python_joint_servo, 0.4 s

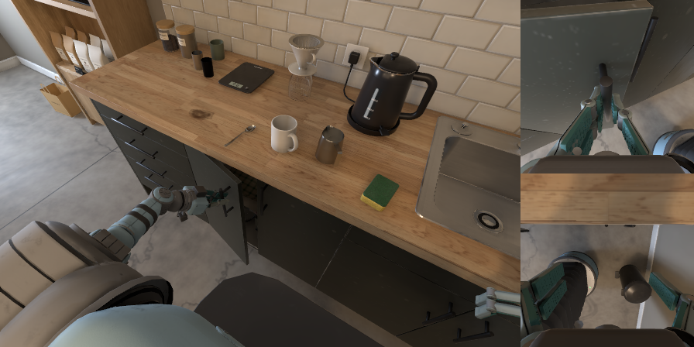R joints 31 24 83 22 -114 -3, 429 -354 901, 0 0 -100, 0 -100 0, 120. L joints 2 36 56 99 -39 -84, 428 404 771, 72 -30 -63, -40 -92 -1, 11. Torso joints 406. Camera 86 41 1482, 55 34 -76, 53 -85 0
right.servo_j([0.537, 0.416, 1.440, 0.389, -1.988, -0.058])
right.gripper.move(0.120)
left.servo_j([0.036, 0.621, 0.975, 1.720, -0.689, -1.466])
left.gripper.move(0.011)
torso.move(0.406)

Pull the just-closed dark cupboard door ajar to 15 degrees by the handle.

left.servo_j([0.038, 0.621, 0.973, 1.713, -0.695, -1.456])
left.gripper.move(0.031)
